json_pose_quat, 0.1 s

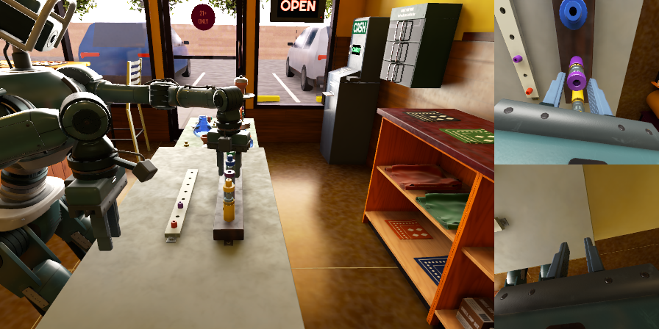R 374 -419 185, 0 0 -100, 0 -100 0, 26. L 567 -56 139, 1 0 -100, 96 -27 0, 38. Base. Camera 591 -853 506, 3 92 -40, 100 -3 2
{"right": {"position": [0.374, -0.419, 0.185], "rotation": [0.001, 1.000, 0.001, 0.000], "gripper": 0.026}, "left": {"position": [0.567, -0.056, 0.139], "rotation": [0.001, 0.795, 0.606, 0.003], "gripper": 0.038}, "base": [0.000, 0.000, 0.000]}

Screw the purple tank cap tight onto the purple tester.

{"left": {"position": [0.567, -0.056, 0.138], "rotation": [0.000, 0.629, 0.778, 0.002]}}
